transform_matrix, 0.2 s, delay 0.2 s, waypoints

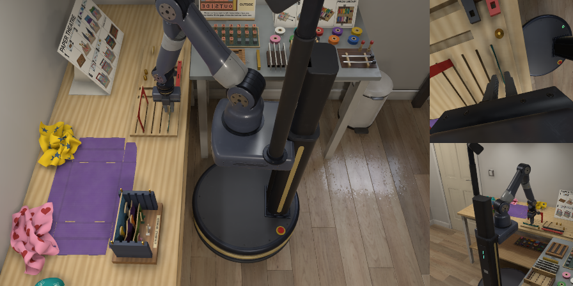R 374 -117 51, 0 0 -100, -100 -6 0, 16. Base. Camera 104 876 1293, 4 -56 -83, -100 -7 0
matrix: 0.059 -0.998 0.000 0.374 -0.998 -0.059 0.001 -0.117 -0.001 0.000 -1.000 0.051; gripper: 0.016
base: 0.000 0.000 0.000

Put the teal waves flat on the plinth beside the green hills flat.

matrix: 0.058 -0.998 0.000 0.376 -0.998 -0.058 0.001 -0.117 -0.001 0.000 -1.000 0.033
